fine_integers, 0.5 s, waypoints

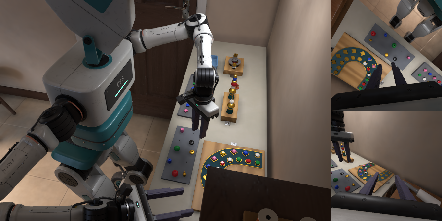R 484 -289 180, 73 61 -31, 64 -76 0, 60. L 440 39 130, 0 1 -100, -80 59 0, 35. Base. Camera 590 -728 990, -25 67 -70, 94 35 0
48351,-28941,18000,-21221,-7728,-15400,6006,43980,3906,13003,-14122,27994,87,3478,0,0,0

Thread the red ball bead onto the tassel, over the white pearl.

48344,-28933,18006,-21213,-7728,-15406,6006,39568,-9677,7142,-12406,28876,6,3478,-22,0,0
